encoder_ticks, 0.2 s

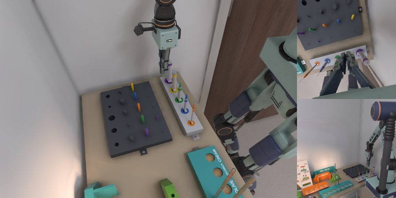R joints 27 29 16 115 -13 37 -12, 460 -100 129, 2 0 -100, 18 -98 0, 5. Torso joints 393. Base. Camera 538 466 608, -1 -67 -75, -99 9 -6
2352,2380,2233,3357,1901,2465,1908,5,393,0,0,2048

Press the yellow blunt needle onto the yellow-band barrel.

2385,2329,2241,3411,1917,2467,1877,0,393,0,0,2048
